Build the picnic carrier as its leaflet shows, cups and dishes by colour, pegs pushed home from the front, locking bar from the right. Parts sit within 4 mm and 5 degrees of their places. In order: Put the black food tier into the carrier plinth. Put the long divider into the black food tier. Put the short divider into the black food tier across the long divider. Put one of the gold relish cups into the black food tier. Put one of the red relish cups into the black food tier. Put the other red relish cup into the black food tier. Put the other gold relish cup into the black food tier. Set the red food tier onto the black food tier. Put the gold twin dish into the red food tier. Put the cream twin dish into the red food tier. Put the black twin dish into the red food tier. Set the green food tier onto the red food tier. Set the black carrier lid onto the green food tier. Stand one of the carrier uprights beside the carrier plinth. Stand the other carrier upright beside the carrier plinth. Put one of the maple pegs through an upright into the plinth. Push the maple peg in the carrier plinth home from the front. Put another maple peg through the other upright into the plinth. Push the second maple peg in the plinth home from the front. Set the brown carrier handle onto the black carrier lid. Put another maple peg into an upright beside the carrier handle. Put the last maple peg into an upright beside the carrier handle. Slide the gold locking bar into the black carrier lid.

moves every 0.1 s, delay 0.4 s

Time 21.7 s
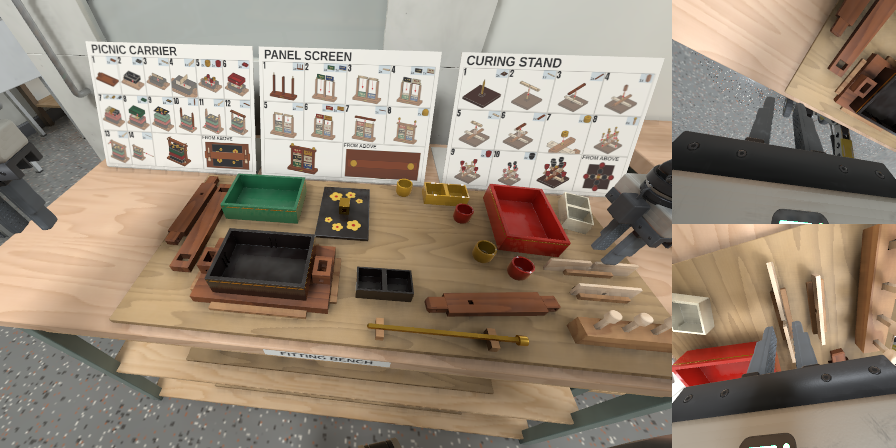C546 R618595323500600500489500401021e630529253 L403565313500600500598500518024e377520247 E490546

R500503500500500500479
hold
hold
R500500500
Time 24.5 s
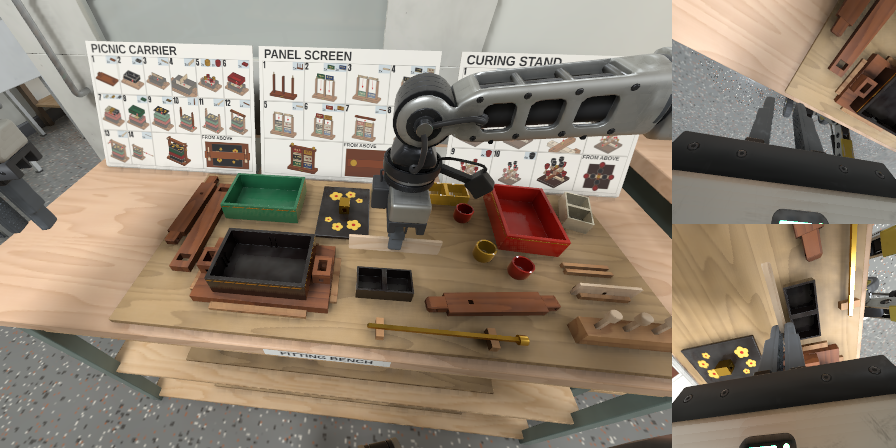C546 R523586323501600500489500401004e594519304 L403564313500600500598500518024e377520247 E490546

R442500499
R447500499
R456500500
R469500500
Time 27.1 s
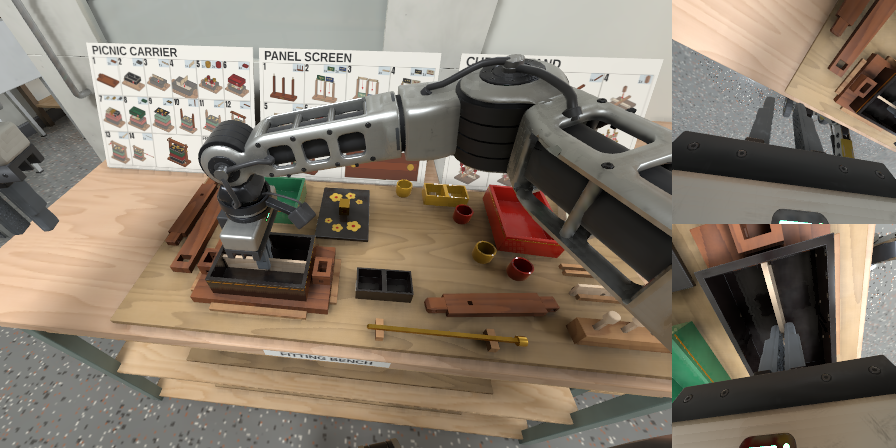C546 R472598322500600500489500401004e542528314 L403565313500600500598500518024e377520247 E490546

R500498500
R500493500
R501485500
R507476500
R517472499
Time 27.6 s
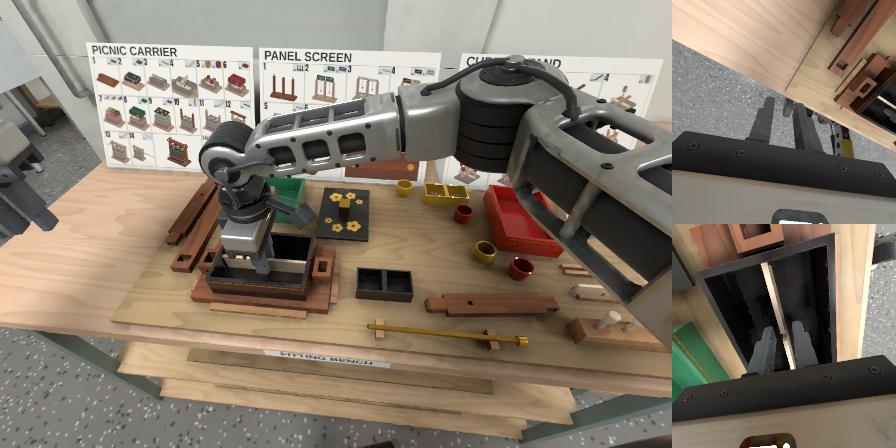C546 R472598322500600500489500401022e542528314 L403565313500600500598500518024e377520247 E490546

R536482497
R553495496
R561502496
R562503496
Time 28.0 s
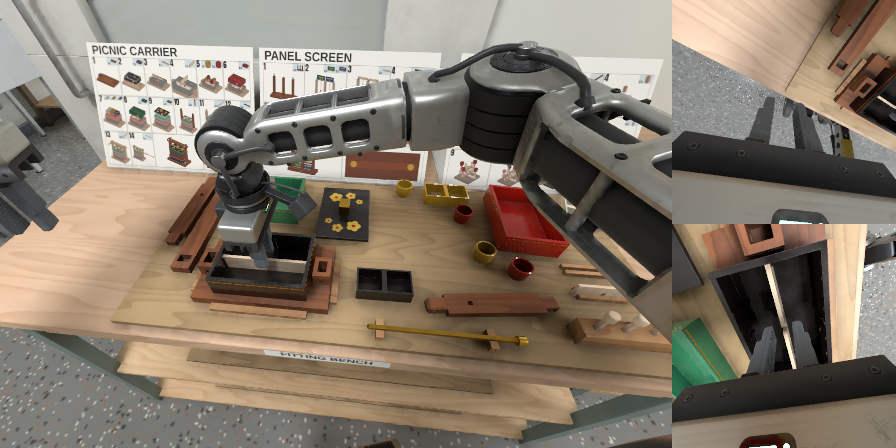C546 R473592322500600500489500401022e544525314 L403565313500600500598500518024e377520247 E490546

R561503495
R562503495
R562503496e557498476
R561503496
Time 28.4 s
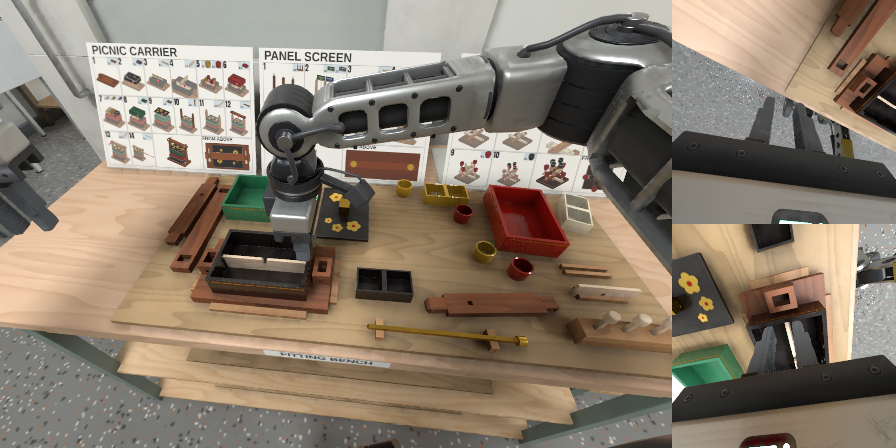C546 R493588321500600500489500401022e564521315 L403565313500600500598500517024e377520247 E490546

R561503495
R562503495
R561503495
R561502496
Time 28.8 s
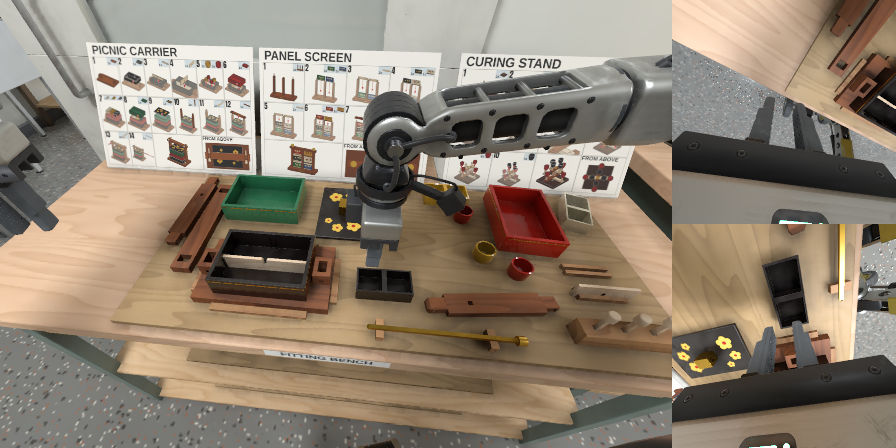C546 R523589319499600500489500401022e596521303 L403565313500600500598500518024e377520247 E490546

R561502496
R561503496
R561503496
R562502496
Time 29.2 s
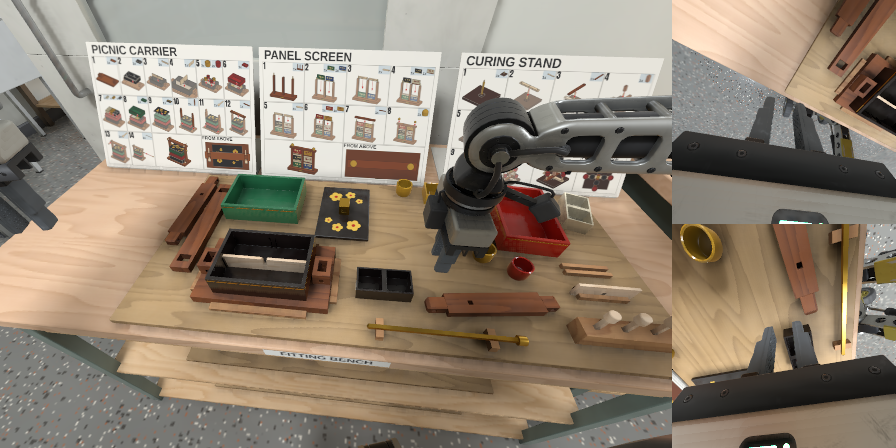C546 R550590316499600500490500401022e617524283 L403565313500600500598500518024e377520247 E490546

R561502496
R560502496e507508459
R555503496e504508467
R547502496e502507475
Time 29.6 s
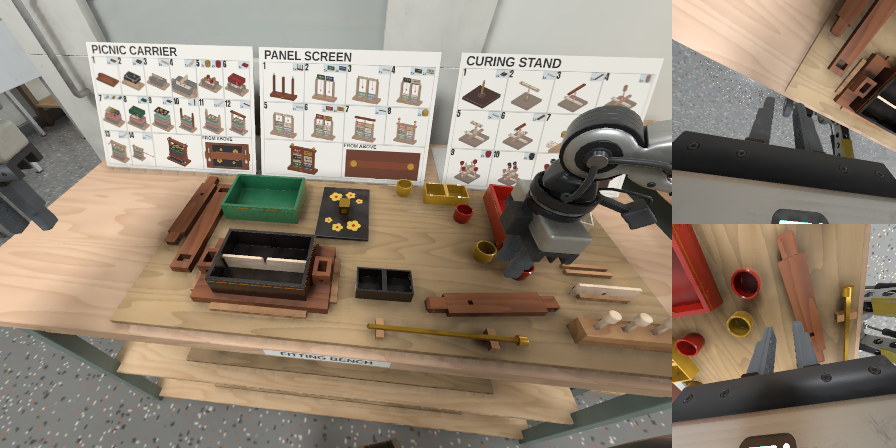C546 R577591314500600500489500401022e628528260 L403565313500600500598500518024e377520247 E490546

R534501498e501504484
R521501499
R509500500
R502500500
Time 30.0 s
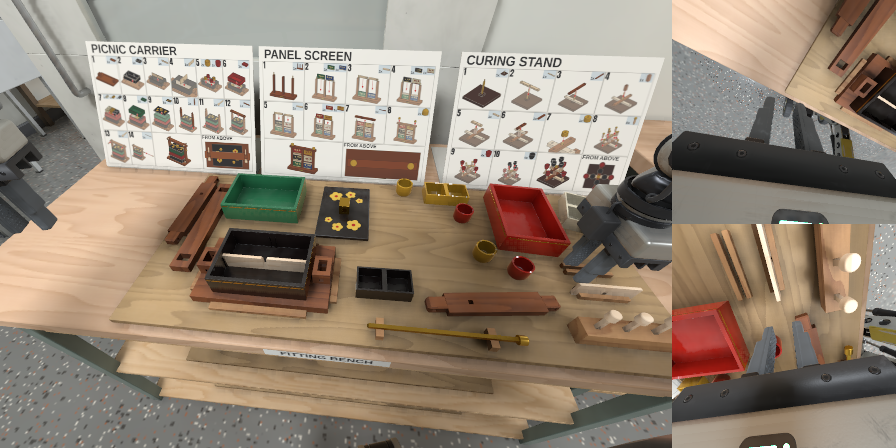C546 R603591312499600500489500401022e630531245 L403564313500600500598500518024e377519247 E490546

R500500500
hold
R500501500
R500505500
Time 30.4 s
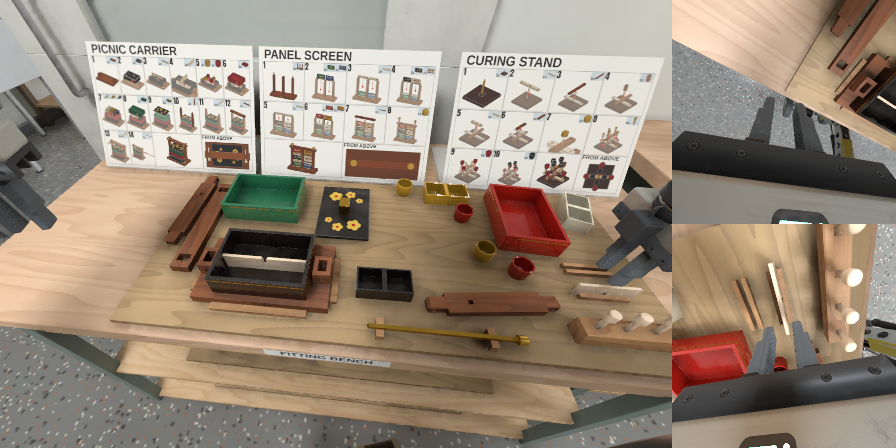C546 R611592312500600500489500401022e631531243 L403564313500600500598500518024e377519247 E490546

R500511500
R500519500
R500523499
R499519500
R500512500
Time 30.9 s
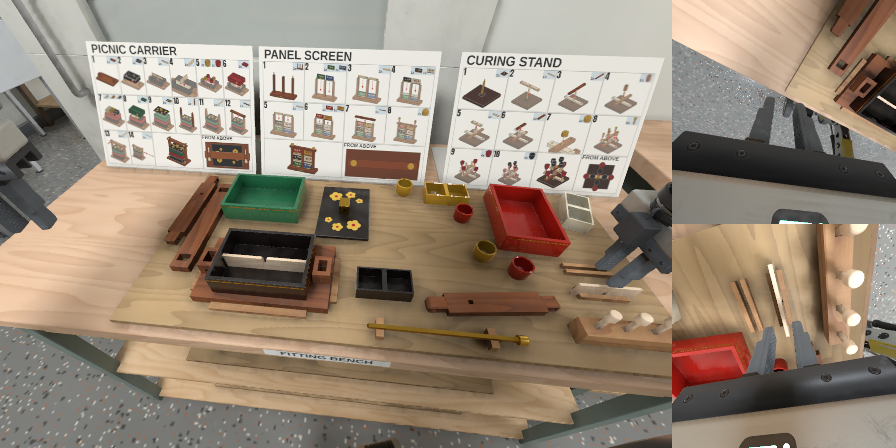C546 R611594312500600500489500401022e631531243 L403564313500600500598500518024e377519247 E490546

R500506500
R500503500500500500478
hold
hold
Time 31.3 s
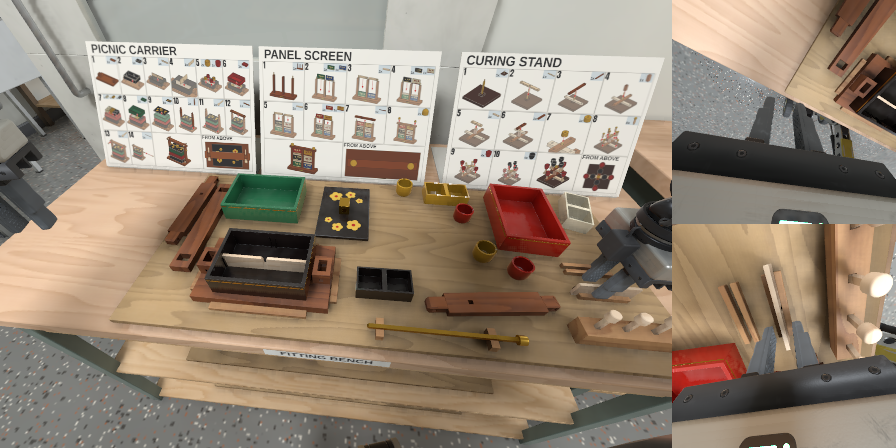C546 R610602311500600500489500401022e631531244 L403564313500600500598500518024e377519247 E490546

hold
R500499500
R500493500
R498486500500499500500
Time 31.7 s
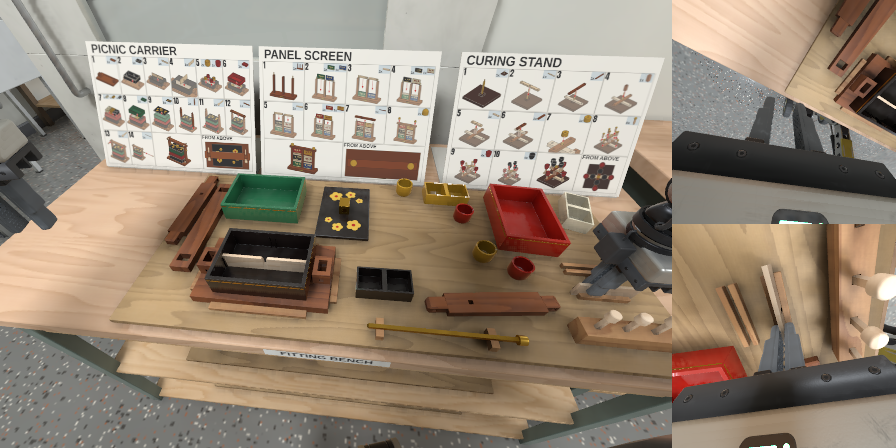C546 R611603312500600500489500401004e631531245 L403564313500600500598500518024e377519247 E490546

R487479500500496500500
R474476500500492500500
R458479502500486500500
R446484502500482500500
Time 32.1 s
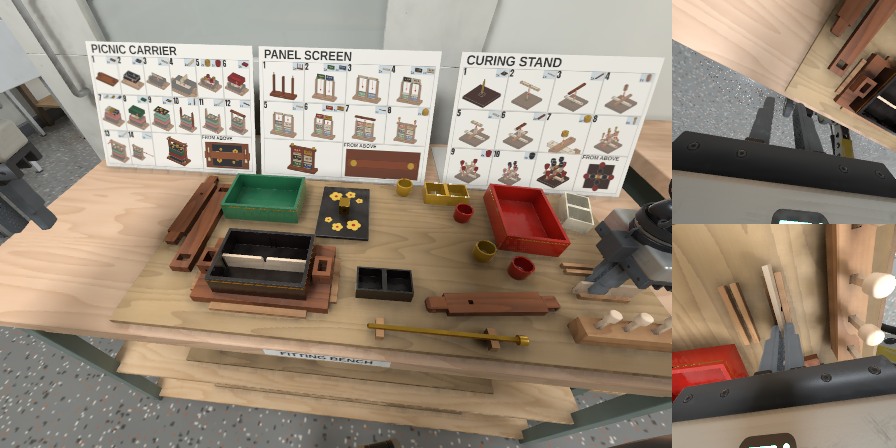C546 R610601311500600500490500401004e631531244 L403564313500600500598500518024e377519247 E490546

R442487502500481500500
R441488502500481501500
R440490502499480501500e487490545
R440492502499480500500e481486550
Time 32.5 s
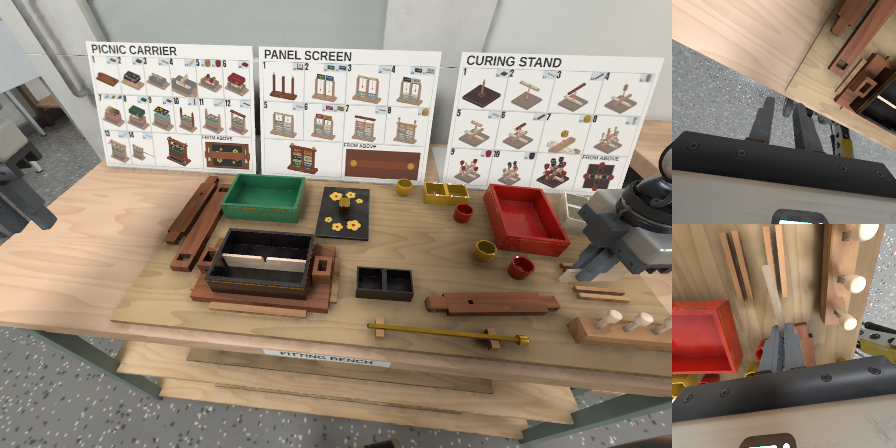C546 R596592312500600500506500400004e630530247 L403564313500600500598500518024e377519247 E490546

R440495502500481500500e475486553
R440497502500481501500e469488552
R440499502500481501500e463489551
R440500502500481501500
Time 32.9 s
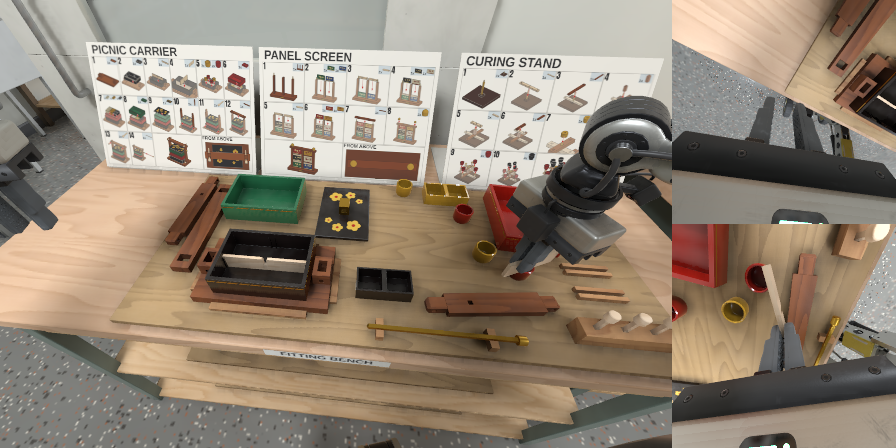C546 R567587313500600500539499408004e624525271 L403565313500600500598500517024e377520247 E490546

R439500502500480501500
R439500502500480501500
R439500502501481500500
R439499502501481500500e442496529
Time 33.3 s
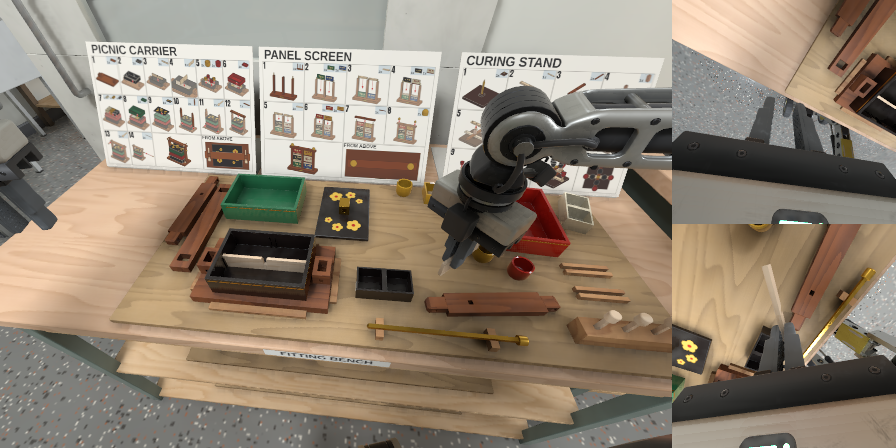C546 R540586314500600500563499423004e608520294 L403565313500600500598500518024e377519247 E490546

R440500502500480501500e442496522
R440500502500480501500
R440500502500481501500
R440499502500481500500
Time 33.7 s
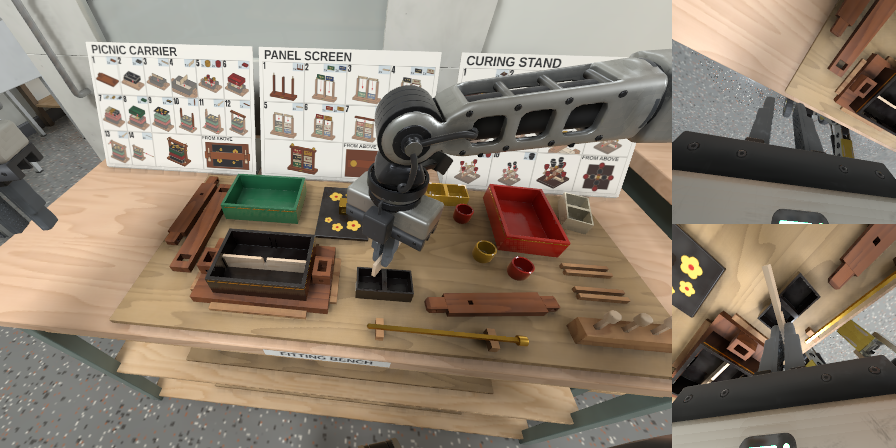C546 R517586315501600500581499442004e591520306 L403565313500600500598500518024e377519247 E490546

R446499502501482500500
R453500502501485501500
R467500502500490501500
R480500502500494501500
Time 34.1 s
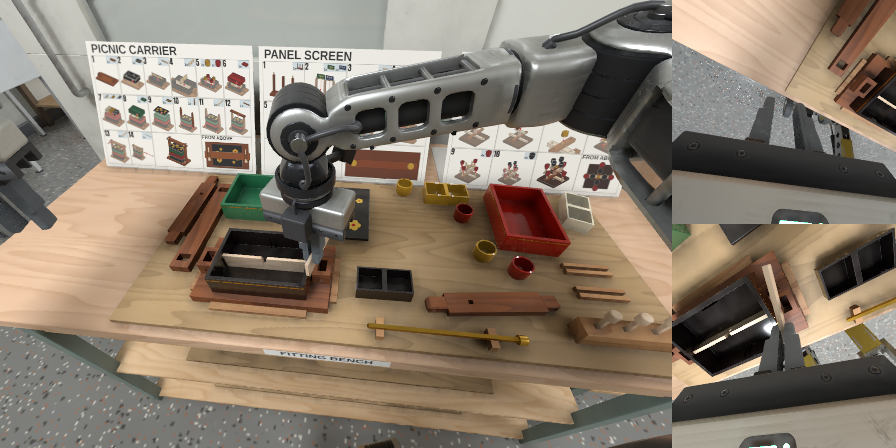C546 R490586316500600499595500468004e565519314 L403564313500600500598500518024e377519247 E490546

R492500501
R498500500500499500500
hold
hold
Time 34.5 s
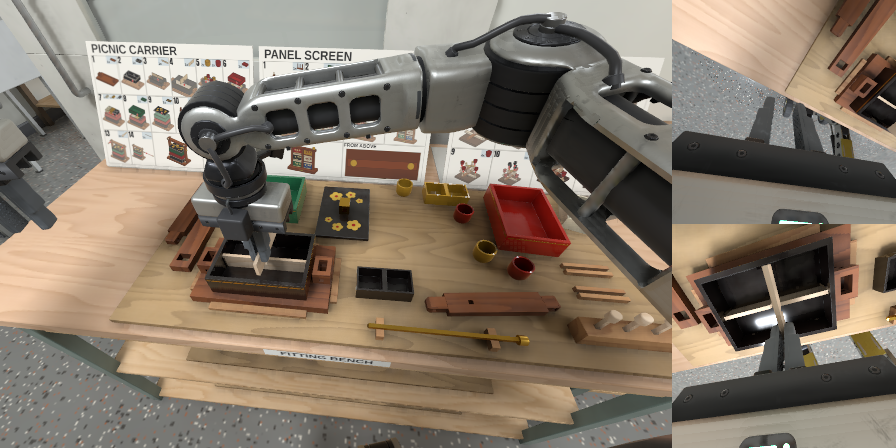C546 R472585317500600500599500488004e543521314 L403564313500600500598500518024e377519247 E490546

R501504501501500500500
R501508501
R500510501
R500510501
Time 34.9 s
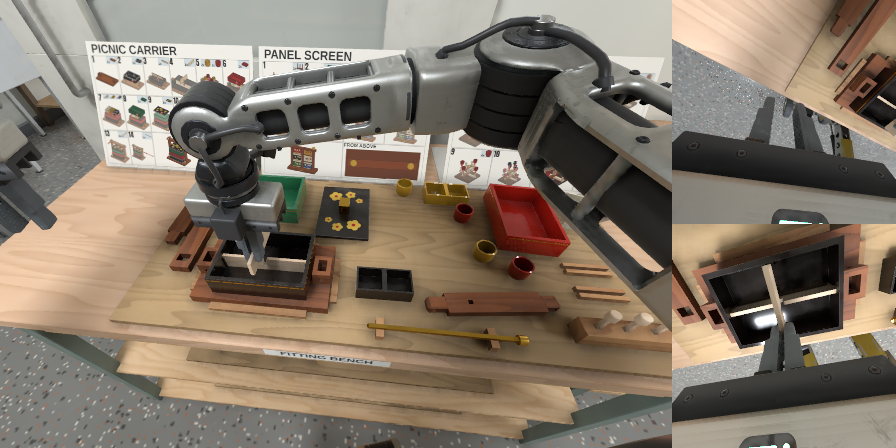C546 R471585317500600500599500489004e542521314 L403564313500600500598500517024e377519247 E490546

R500514500
R501518500
R500517500
R500513500
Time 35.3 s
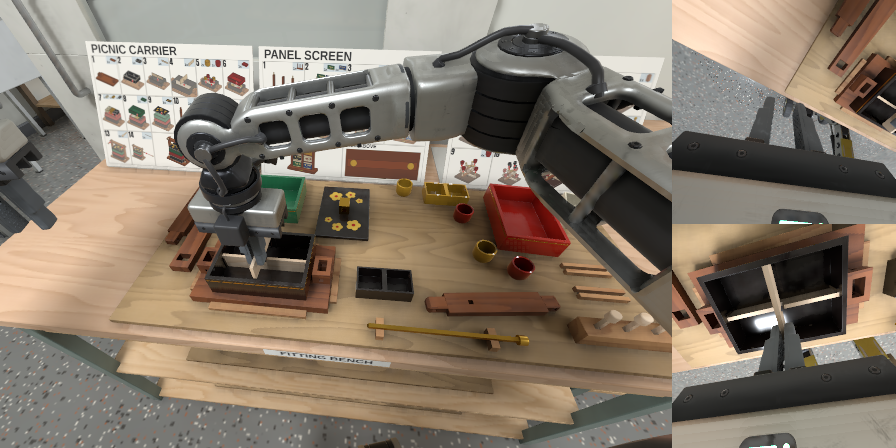C546 R471589317500600500599500489004e542523314 L403564313500600500598500518024e377519247 E490546

R500509500
R500505500
hold
hold
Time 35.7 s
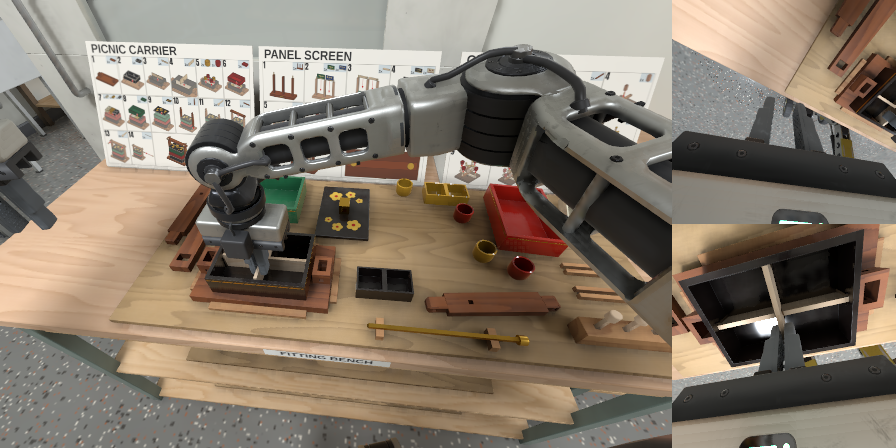C546 R471596317500600500599500489004e542526314 L403564313500600500598500518024e377519247 E490546

R500501500500500500518
hold
hold
hold
hold
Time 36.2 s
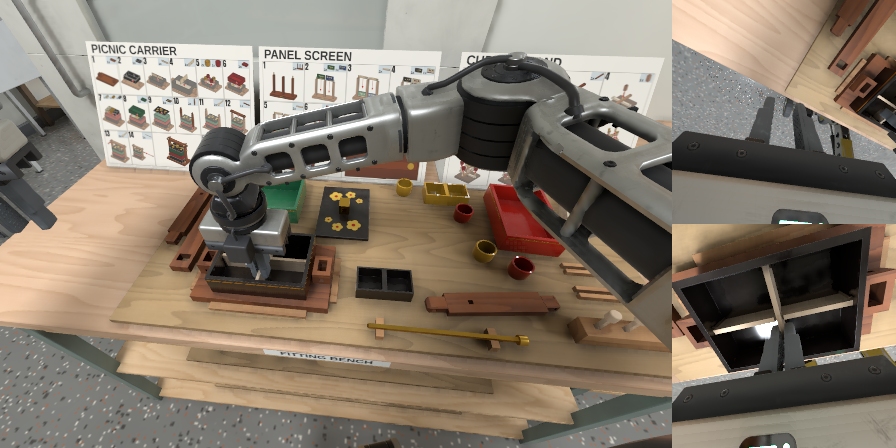C546 R471597317500600500599500489004e542528314 L403564313500600500598500518024e377519247 E490546

R500495500
R500489500
R501478501
R503467501
R519470503
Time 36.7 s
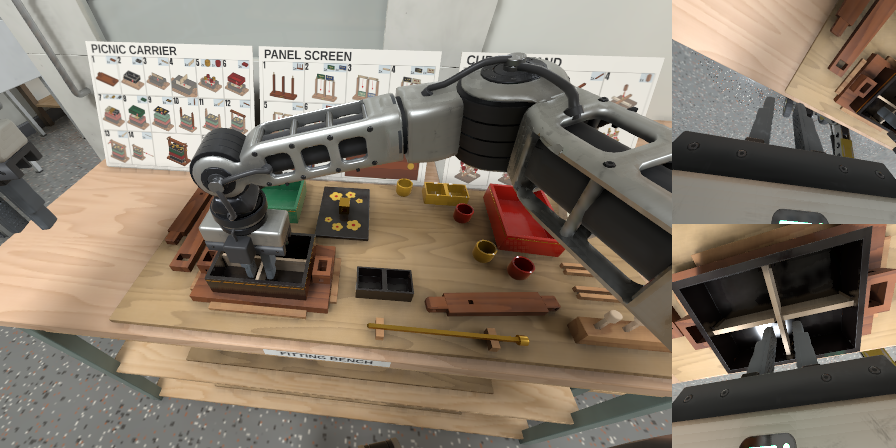C546 R471598317500600500599500489022e542528314 L403564313500600500598500518024e377519247 E490546

R540483506500500500527
R553495509e552492502
R557502509
R558506509
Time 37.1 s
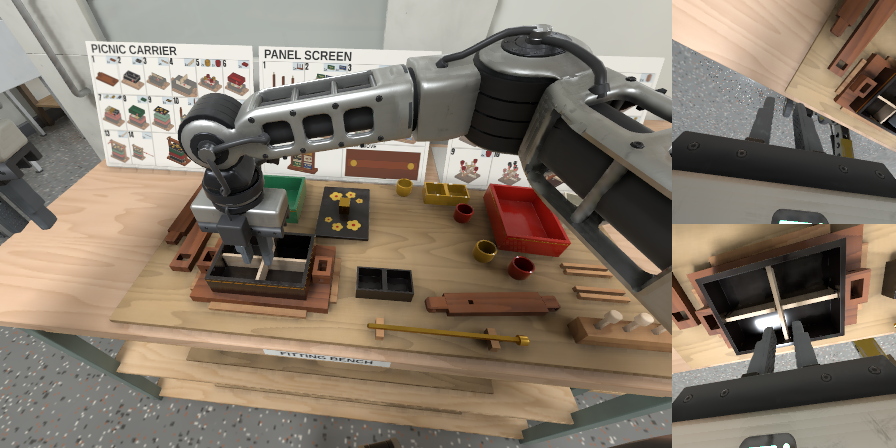C546 R475585318500600501599500489022e546521315 L403564313500600500598500518024e377519247 E490546

R558507509
R558506509
R558506509
R558507509e548500477
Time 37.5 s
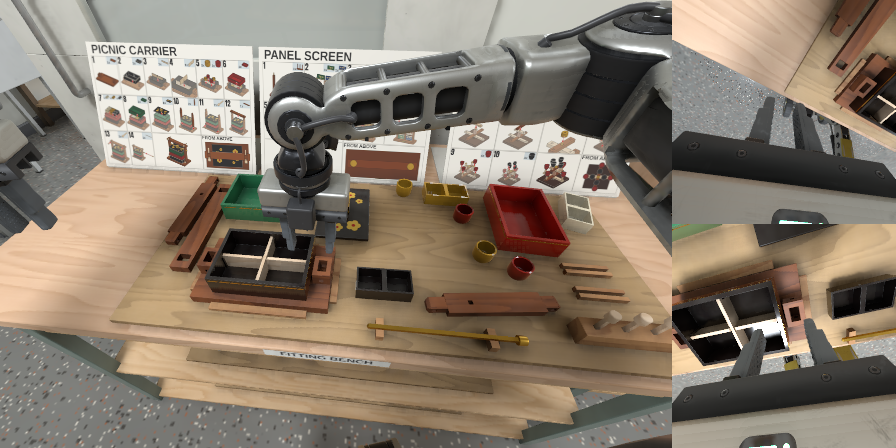C546 R496585321499600501599501489049e564519315 L403565313500600500598500518024e377519247 E490546

R557506509e545501474
R557505509e542503471
R558506509
R557506510
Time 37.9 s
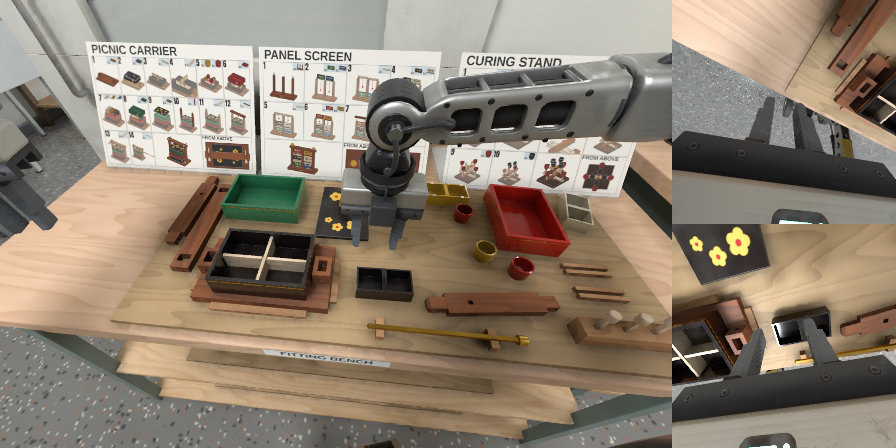C546 R521588325499600501599501489049e588521308 L403565313500600500598500518024e377519247 E490546

R557506510
R553506508
R547505507
R535504506
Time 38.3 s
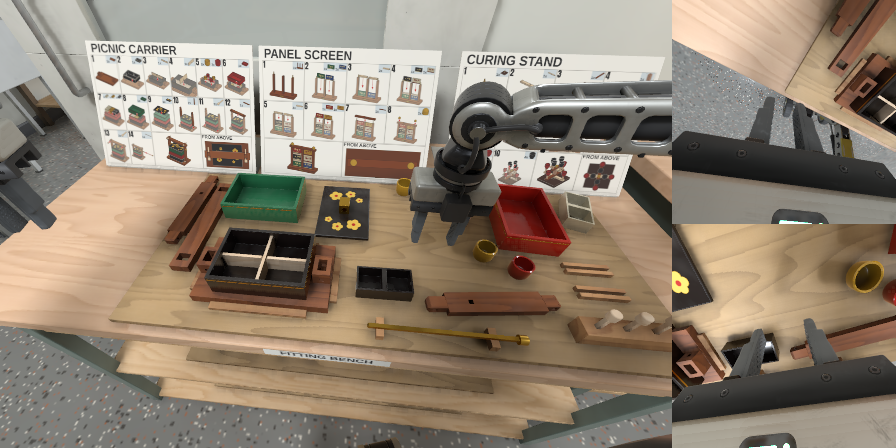C546 R547590329499600501599501489049e607522295 L403564313500600500598500518024e377519247 E490546

R522502504
R510501502
R503500501
hold
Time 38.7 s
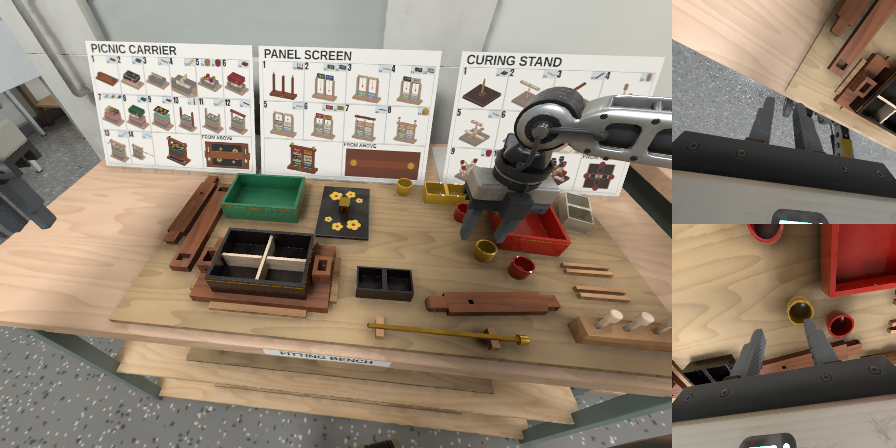C546 R570592332499600500599501489049e619525280 L403564313500600500598500518024e377519247 E490546

R500500500
hold
R500504500
R500510499
R500517499
R500523499
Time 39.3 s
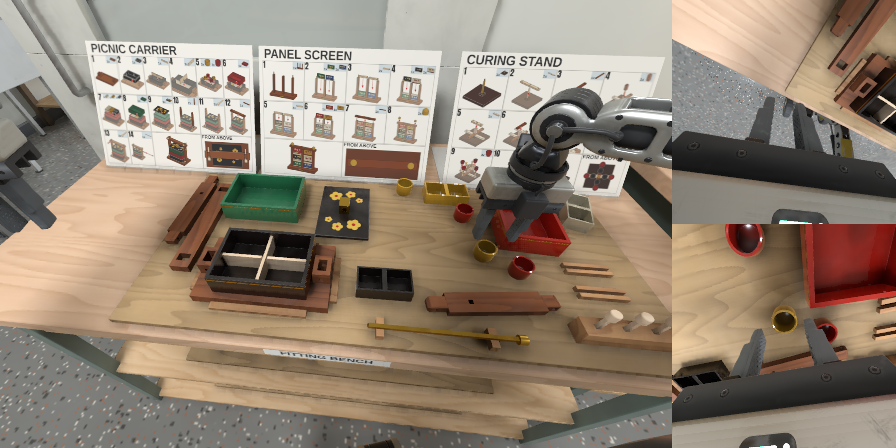C546 R573593333500600501599500489049e620526279 L403564313500600500598500518024e377519247 E490546

R500521500e498502505
R499514500e498500505
R500507500500500500500
R500503500500500500484
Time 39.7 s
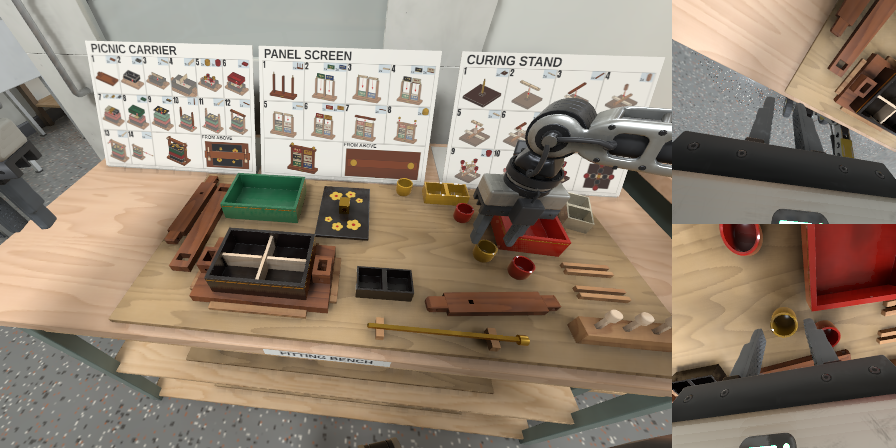C546 R573597332500600500599500489049e620527279 L403564313500600500598500518024e377519247 E490546

R500501500
hold
hold
hold
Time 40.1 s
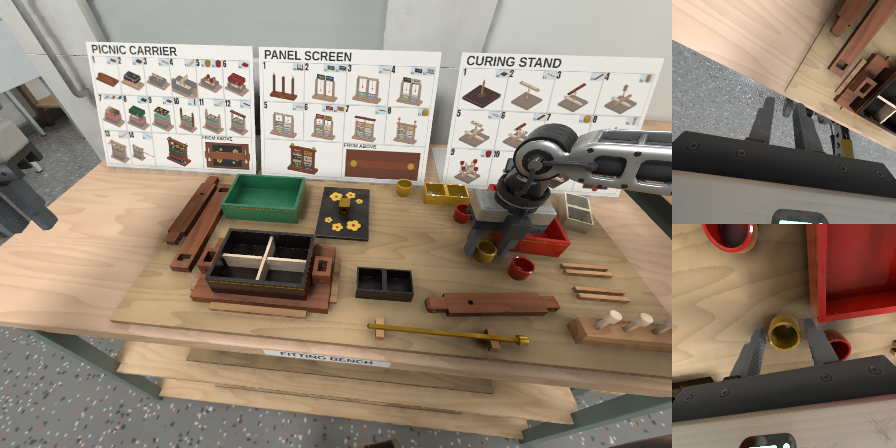C546 R573604332500600500599500489049e619528281 L403565313500600500598500517024e377519247 E490546

R500495500
R500488500
R490480500
R475474499
R458473498
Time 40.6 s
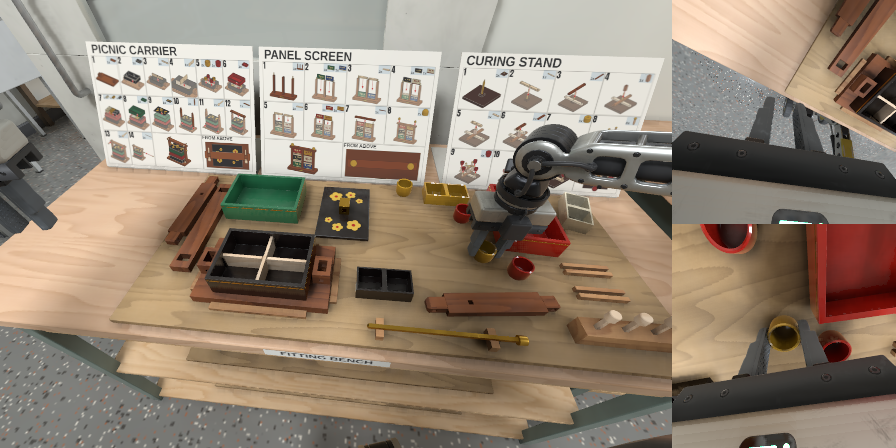C546 R573604332500600500599500489035e619528281 L403565313500600500598500518024e377519247 E490546

R447477497
R441482496e468488535
R438487497
R437492497
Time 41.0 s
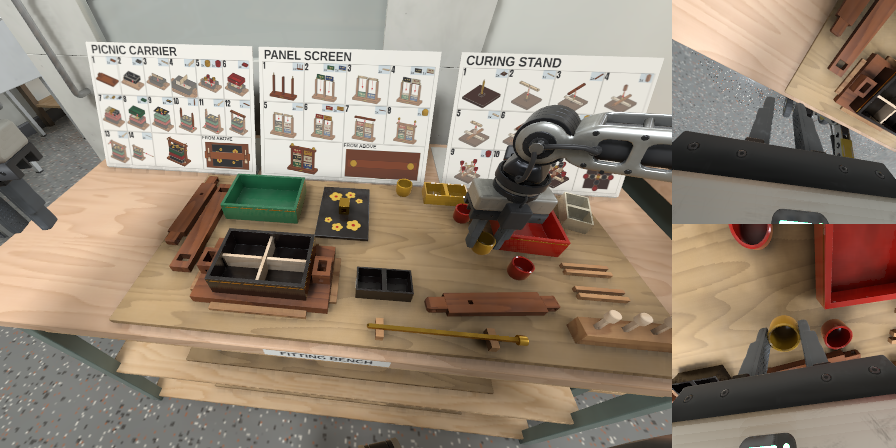C546 R566595332500600501599500489035e616525285 L403564313500600500598500518024e377519247 E490546

R437496496499500500500
R438499496
R437500497
R437500497e446497520
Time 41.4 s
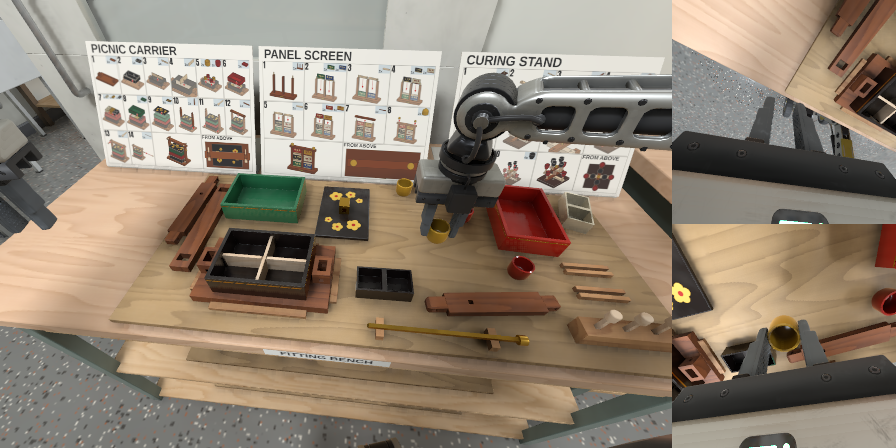C546 R543587331500600501599500489035e605521297 L403564313500600500598500518024e377519247 E490546

R437500497
R441500497
R447501496
R460500498
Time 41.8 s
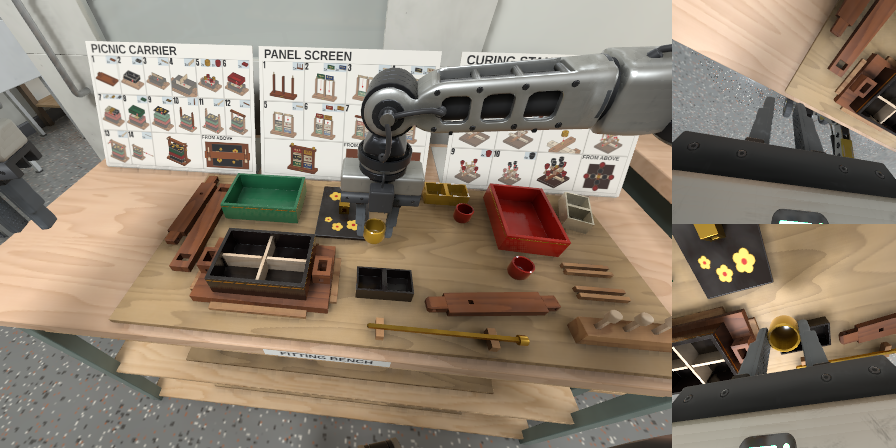C546 R515587330501600499599499489035e583521310 L403564313500600500598500518024e377519247 E490546

R474500499
R487500500
R496500500
hold
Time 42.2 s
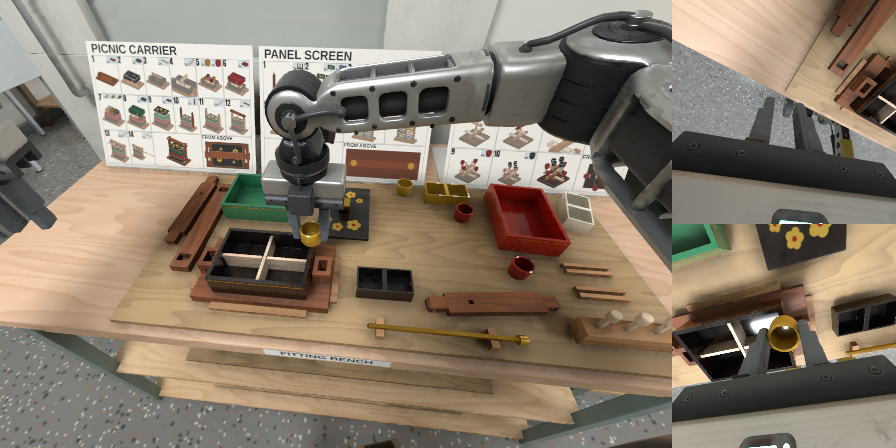C546 R489587328501600499599499489035e559521315 L403564313500600500598500518024e377519247 E490546

hold
hold
hold
R500505500
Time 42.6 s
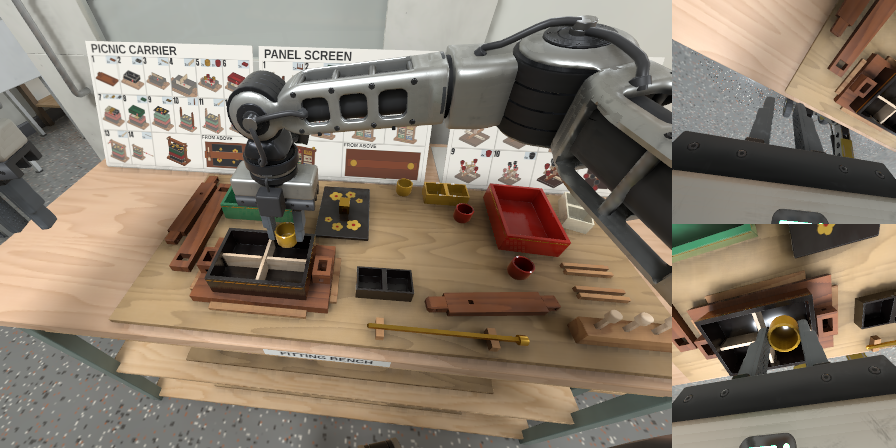C546 R482587328500600500599499489035e552522315 L403564313500600500598500517024e377519247 E490546

R500511500
R500517500
R500519500
R500518500
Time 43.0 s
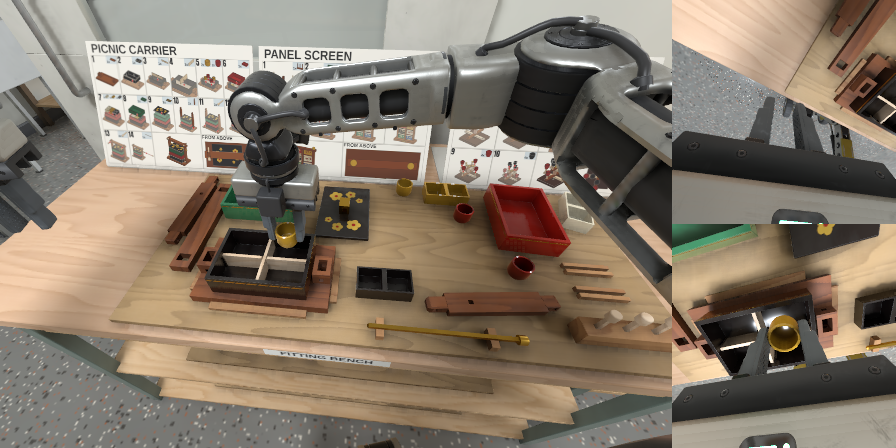C546 R482587328500600500599500489035e552522315 L403564313500600500598500518024e377519247 E490546

R500514501
R500509500
R500506500
R500504500
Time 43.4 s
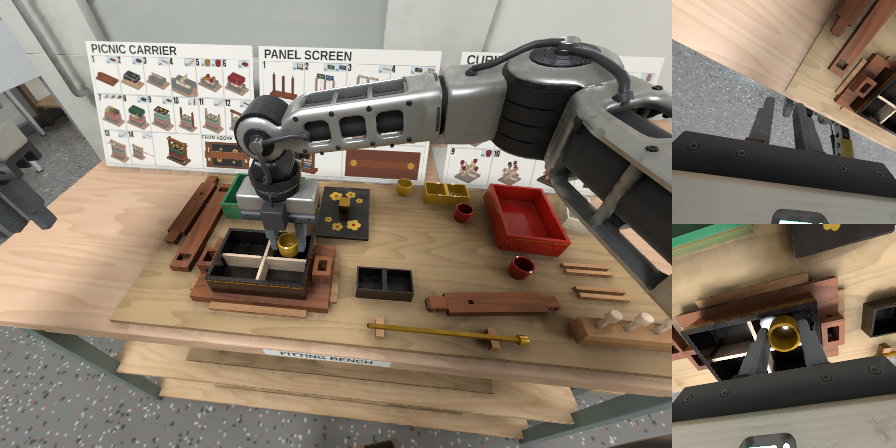C546 R482594328500600500599500489035e551525315 L403564313500600500598500518024e377519247 E490546

hold
R500501500
hold
hold
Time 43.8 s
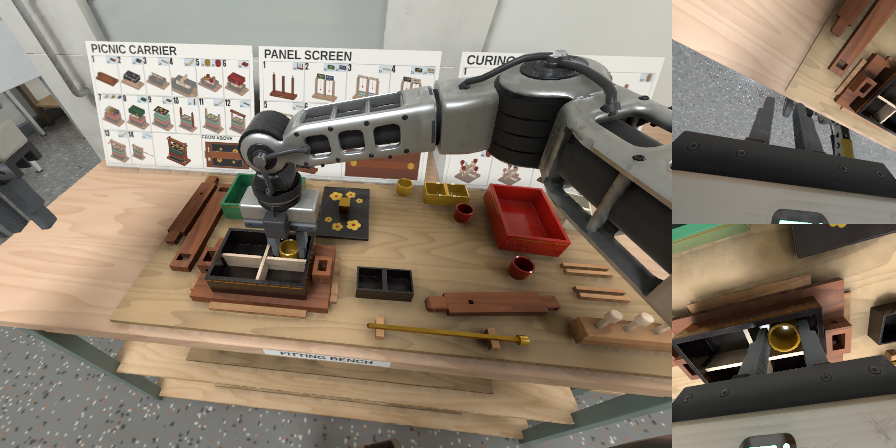C546 R482598328500600500599500489035e551528315 L403564313500600500598500518024e377519247 E490546

R500501500500500500509
hold
R500500500
hold
R500496500
R500490500
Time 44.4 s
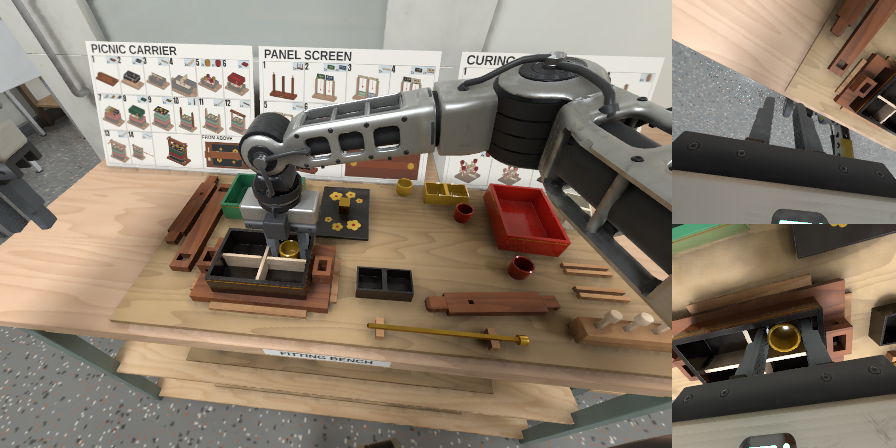C546 R482599328500600500599500489044e551528315 L403564313500600500598500518024e377519247 E490546

R500480500
R501468501
R514467500
R535478498
